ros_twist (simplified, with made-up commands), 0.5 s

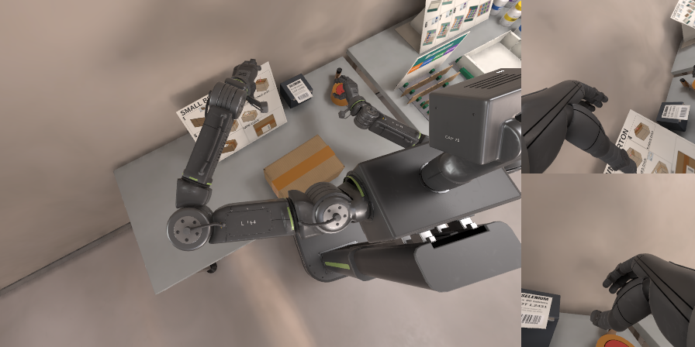R 566 -83 178, 69 25 -68, 72 -27 63, 35, tips 13 16 104, 17 64 105, 3 63 105, -10 65 103, -23 66 92. L 477 269 461, 30 -17 -94, -81 47 -34, 81, tips 13 10 103, 18 -89 104, 4 -89 105, -11 -90 102, -24 -88 86. Base. Camera 0 348 1061, 33 -2 -95, -29 -95 -8

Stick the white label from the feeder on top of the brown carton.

right_twist: {linear: {x: 0.019, y: 0.114, z: -0.052}, angular: {x: -0.54, y: -0.24, z: 0.55}}
right_gripper: {position: 0.037}
right_thumb: {thumb_x: 0.000, thumb_y: 0.000, thumb_z: 0.000}
right_index: {index_x: 0.000, index_y: -0.002, index_z: 0.001}
right_middle: {middle_x: 0.000, middle_y: 0.003, middle_z: 0.000}
right_ring: {ring_x: 0.000, ring_y: 0.000, ring_z: 0.000}
right_little: {little_x: 0.000, little_y: 0.000, little_z: 0.000}
left_twist: {linear: {x: 0.000, y: 0.000, z: 0.000}, angular: {x: 0.00, y: 0.00, z: 0.00}}
left_gripper: {position: 0.081}
left_thumb: {thumb_x: 0.000, thumb_y: 0.000, thumb_z: 0.000}
left_index: {index_x: 0.000, index_y: 0.000, index_z: 0.000}
left_middle: {middle_x: 0.000, middle_y: 0.000, middle_z: 0.000}
left_ring: {ring_x: 0.000, ring_y: 0.000, ring_z: 0.000}
left_little: {little_x: 0.000, little_y: 0.000, little_z: 0.000}
cmd_vel: {linear: {x: 0.000, y: 0.000}, angular: {z: 0.000}}
